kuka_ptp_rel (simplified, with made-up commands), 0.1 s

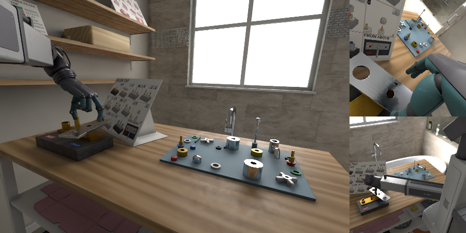R joints -52 89 163 -33 -104 112, 504 421 130, -1 1 -100, 45 -89 -1, 78, tips 15 1 122, 23 94 122, 6 94 123, -9 31 78, -18 32 70. Torso joints 705. Base. Camera 172 -153 273, 83 52 -22, 54 -84 3

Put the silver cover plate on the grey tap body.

PTP_REL {A1 -0.11, A2 -0.70, A3 2.9, A4 0.23, A5 0.27, A6 0.87}
GRIP(78.6)
